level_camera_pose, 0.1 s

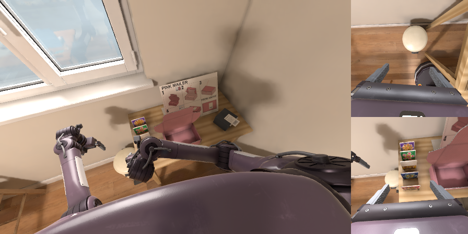R -154 589 212, -22 79 58, 94 0 35, 110. L -486 718 258, 0 100 0, 97 0 24, 110. Base. Head -14 55. Camera 793, 0 82 57, 100 0 0
R462647303478579558594500535110 L379680315500600500597500524110 B500500500 E500500

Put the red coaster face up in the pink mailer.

R461648303478579558594500535107
